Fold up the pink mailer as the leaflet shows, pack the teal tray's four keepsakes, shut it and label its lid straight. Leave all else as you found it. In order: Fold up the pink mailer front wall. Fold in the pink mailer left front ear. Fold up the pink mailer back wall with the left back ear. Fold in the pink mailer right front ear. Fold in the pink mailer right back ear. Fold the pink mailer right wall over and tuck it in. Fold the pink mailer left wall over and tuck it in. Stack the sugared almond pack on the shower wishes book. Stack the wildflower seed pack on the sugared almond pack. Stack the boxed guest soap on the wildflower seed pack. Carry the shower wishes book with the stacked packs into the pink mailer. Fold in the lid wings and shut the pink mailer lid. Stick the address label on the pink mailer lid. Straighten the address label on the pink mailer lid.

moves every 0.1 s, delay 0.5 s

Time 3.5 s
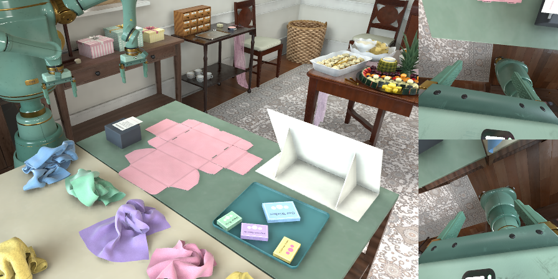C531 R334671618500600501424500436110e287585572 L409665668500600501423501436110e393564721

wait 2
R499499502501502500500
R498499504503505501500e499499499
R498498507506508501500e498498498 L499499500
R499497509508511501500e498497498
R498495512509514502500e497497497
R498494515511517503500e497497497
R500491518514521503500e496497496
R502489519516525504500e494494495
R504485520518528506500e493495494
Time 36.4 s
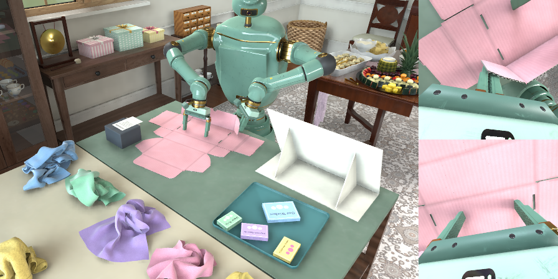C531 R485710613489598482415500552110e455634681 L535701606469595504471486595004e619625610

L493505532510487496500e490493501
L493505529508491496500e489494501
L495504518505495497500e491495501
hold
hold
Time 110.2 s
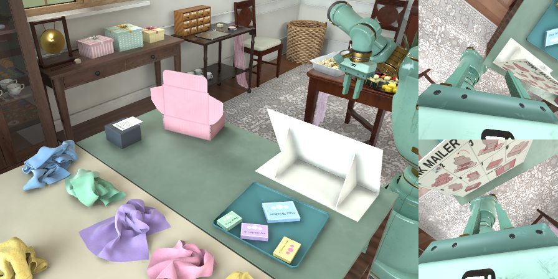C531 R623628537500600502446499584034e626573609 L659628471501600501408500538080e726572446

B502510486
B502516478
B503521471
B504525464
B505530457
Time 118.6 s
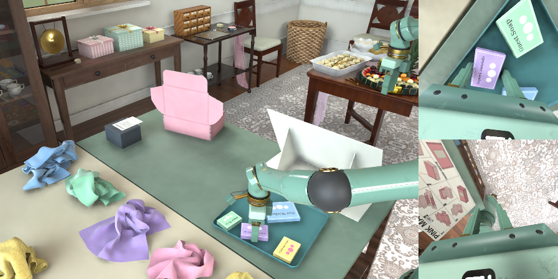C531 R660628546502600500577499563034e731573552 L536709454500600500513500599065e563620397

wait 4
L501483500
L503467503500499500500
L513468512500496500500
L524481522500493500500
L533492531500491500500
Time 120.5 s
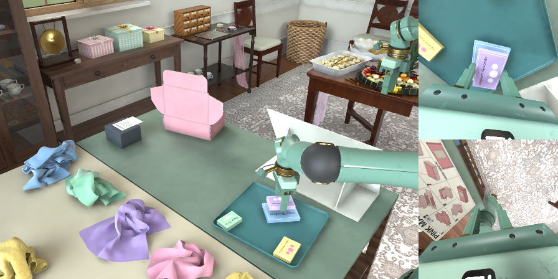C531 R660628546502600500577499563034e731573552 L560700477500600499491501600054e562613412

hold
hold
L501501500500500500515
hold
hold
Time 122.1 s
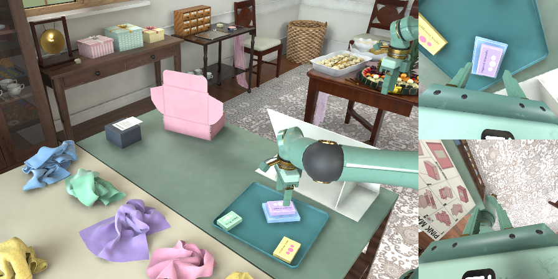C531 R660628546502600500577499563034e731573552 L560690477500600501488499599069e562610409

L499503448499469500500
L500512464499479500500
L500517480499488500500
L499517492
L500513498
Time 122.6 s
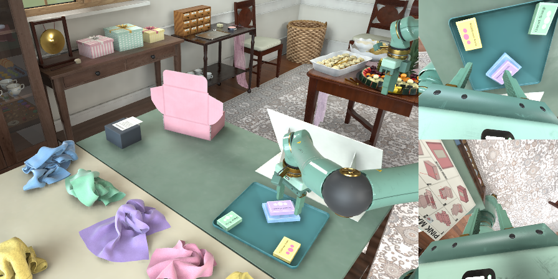C531 R660628545502600500577499563034e731573552 L560683453500600501443499582065e568613382

L500507500
L500503500
hold
hold
L498521500500500500510
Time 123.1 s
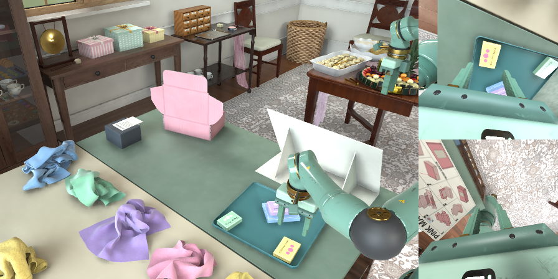C531 R660628545502600500577499563034e731573552 L560687436500600501419499558065e576621367

L496540500500499500500
L496543499
L498536500
L500524500
L501514499e500504501
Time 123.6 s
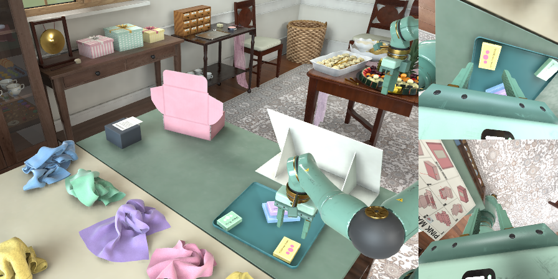C531 R660628545502600500577499563034e731573552 L559690436499600500419499558065e575620367

L501507499e502505498
hold
hold
L500501500
L500501500500500500460
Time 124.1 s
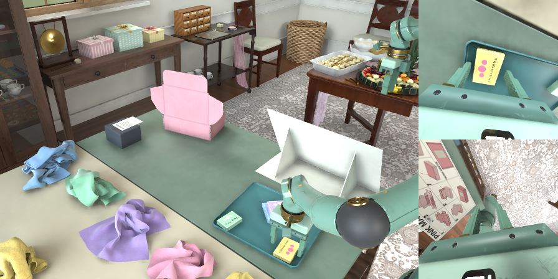C531 R660628545502600500577499563034e731573552 L558708436500600500418500558075e572621374

L500501500500500500460
L500501500500500500460
L500501500500500500490
L501501500500500500490
L501501500500500500490
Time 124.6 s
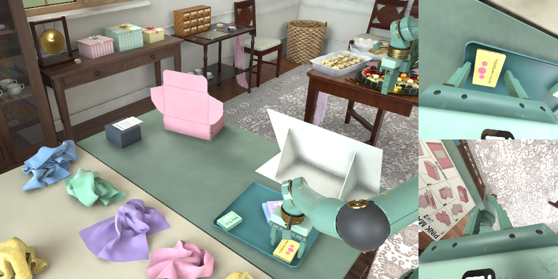C531 R660628546502600500577499563034e731573552 L558709436500600500418500558075e572622373

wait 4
L500483499
L500465501500501500500
L501462508500505500500
L502470518500511500500
L502484534499520500500
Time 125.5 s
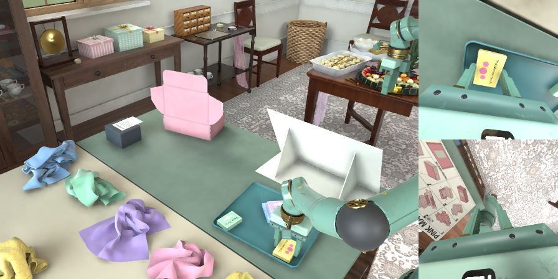C531 R660628545502600500577499563034e731573552 L558709436500600500418500558053e572622373

L503495548499528500500
L504500555500532500500
L504500555501532500500
L504501553501532500500
L503503550501530500500
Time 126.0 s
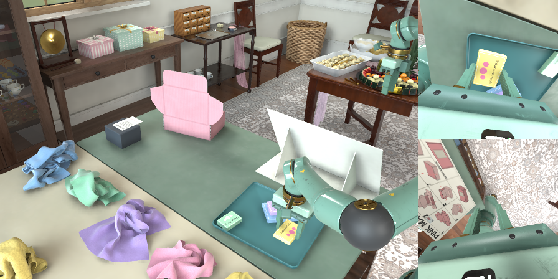C531 R660628545502600500577499563034e731573552 L558694442499600500426499567053e573620372

L502513535501521500500
L501521518501511500500
L500519506
L500513501
L500508499
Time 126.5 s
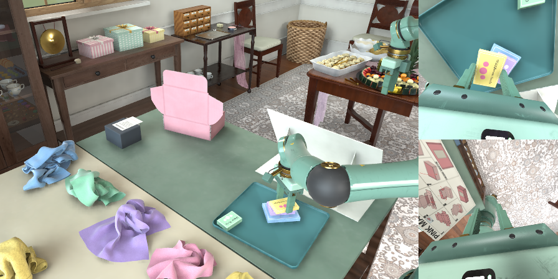C531 R660628545502600500577499563034e731573552 L560693470500600499475501597053e563618399

L500505499e500496500
hold
hold
hold
L500502499500500500516
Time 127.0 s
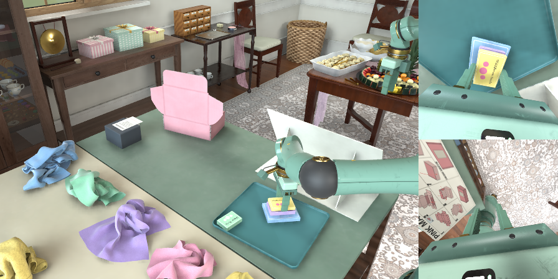C531 R660628545502600500577499563034e731573552 L560701478500600500490500599053e562622410

hold
L500501500
hold
L501490500
L501472500
L496461498500499500500
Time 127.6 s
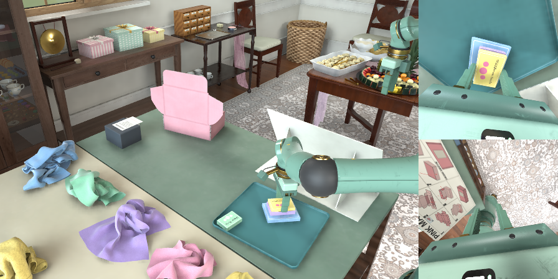C531 R660628546502600500577499563034e731573552 L560701478500600500490500599061e562621410

L490462496500496500500
L477473494500490500500
L459485490500484500500
L448495487500479500489
L444498486500477500500
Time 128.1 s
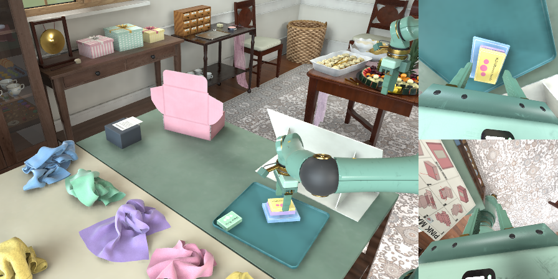C531 R659628546502600500577499563034e731573552 L560696478500600500490500599069e562619409

L443499486499477500500
L443498486499477501500
L452503488500481501500
L467512491500487501500
L482517495500493501500
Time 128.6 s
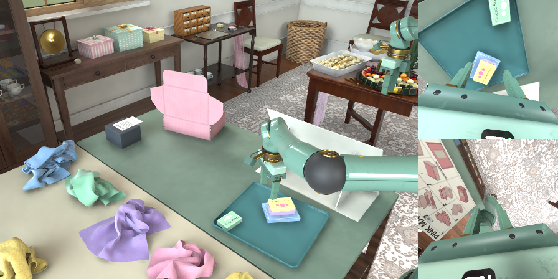C531 R660628546502600500577499563034e731573552 L544683474500600500468500595067e562614405

L493517498500497501500
L498513499
L500507500
L500503500500500501500
hold
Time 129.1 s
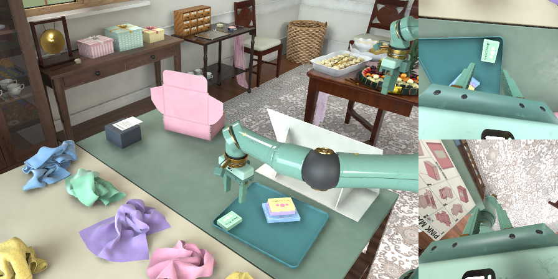C531 R660628545502600500577499563034e731573552 L518684467501600500436501577058e562617411

hold
L504515502500500500497
L506528503
L506531503e500508505
L505527503e501506504
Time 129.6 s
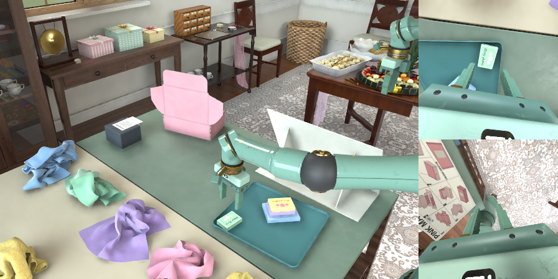C531 R660628546502600500577499563034e731573552 L516689467500600500434500575058e562619413

L504523501
L502519500
L500515500
L500510500
L500507500
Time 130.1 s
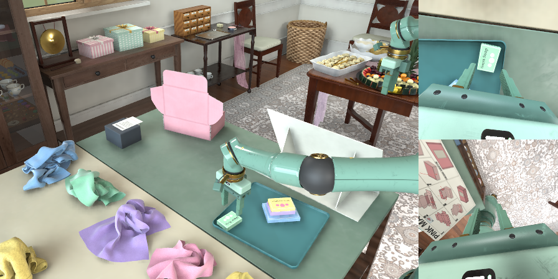C531 R660628546502600500577499563034e731573552 L518698468500600499434500575055e562623414

L500504500
hold
hold
L500501499500500500460
L500501499500500500460
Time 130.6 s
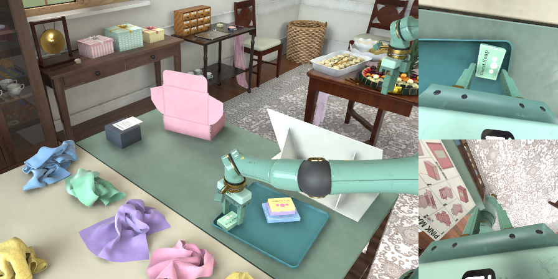C531 R660628546502600500577499563034e731573552 L519708468500600499434500576055e562627417

L500501500500500500490
L500501500500500500490
L500501500500500500490
hold
hold
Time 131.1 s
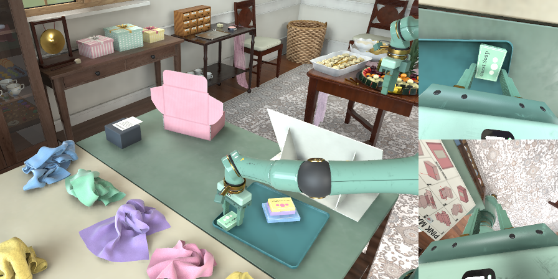C531 R660628546502600500577499563034e731573552 L519708468500600500434500575047e562627417

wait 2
L501483500
L501465500
L503458500500501500500
L509463501500504500500
L522475504500509500500
L535488507500513500500e500487487
L546496510500517499500
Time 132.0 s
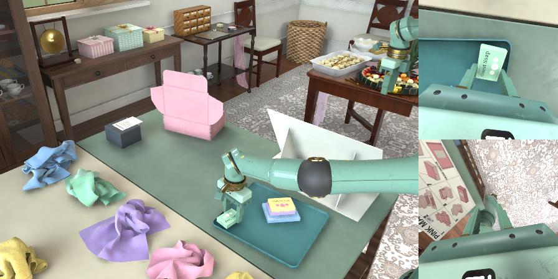C531 R659628546502600500577499563034e731573552 L519703468500600500434500575047e562626416

L552499511500520499500
L553501511499521499500
L553501511500520499500
L552501511500520499500
L548503510500518500500
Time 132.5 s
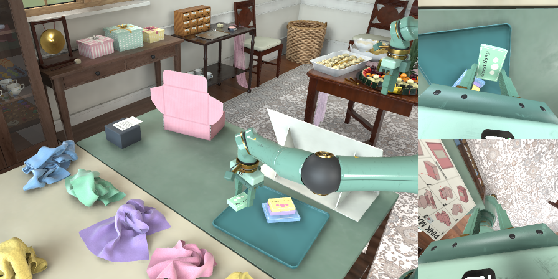C531 R660628546502600500577499563034e731573552 L530690471499600500447499585047e562617408

L534513507500513500500
L517521503500506499500
L506520501
L501513500
L501507500
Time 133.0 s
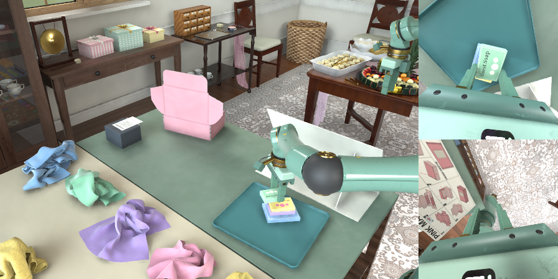C531 R660628545502600500577499563034e731573552 L558690477499600500481500598047e562616407

L501505500
hold
hold
hold
L500502500
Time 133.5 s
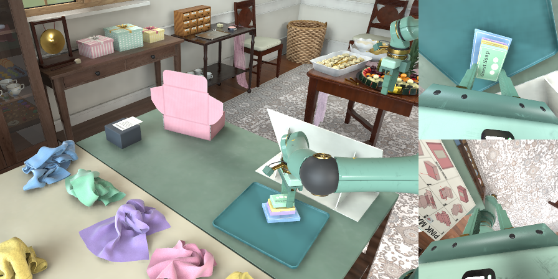C531 R660628546502600500577499563034e731573552 L564697478500600500489500599047e562619410

L500502500500501500540
L500502500500501500540
L500502500500500500540
L500501500500500500520
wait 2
L499502499
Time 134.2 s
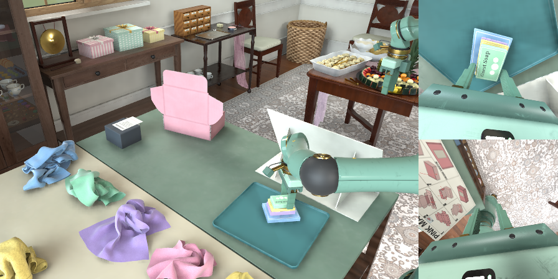C531 R660628545502600500577499563034e731573552 L564698478500600500490500600071e562620410

L493509498
L488517497
L490521498
L495521499
L499516499
L500510499
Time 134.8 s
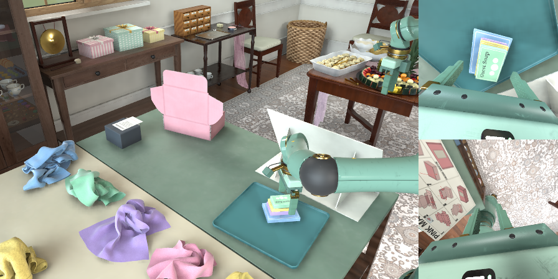C531 R660628546502600500577499563034e731573552 L564699478500600500490500600105e562620410

L500505500
L500503500
Le500495500
hold
hold
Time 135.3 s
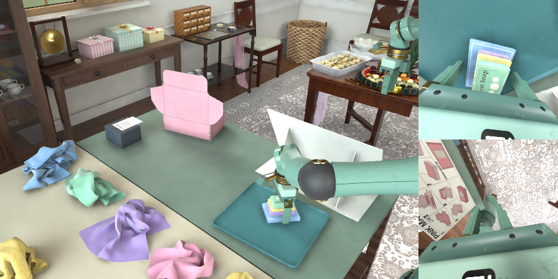C531 R660628546502600500577499563034e731573552 L560708477500600499490501600105e562625411

hold
L500501500500500500460
L500501500500500500460
L501501500501500500460
L501501500501500500490
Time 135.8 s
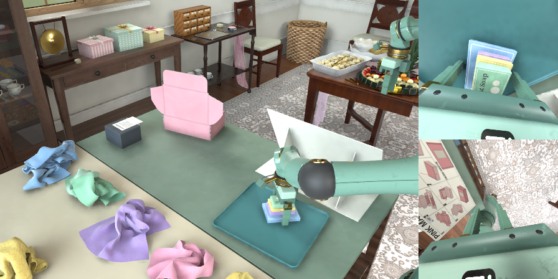C531 R660628546502600500577499563034e731573552 L560709477500600500490500600105e562624412

L501501499500500500490
L500501499500500500490
L500501500
hold
hold
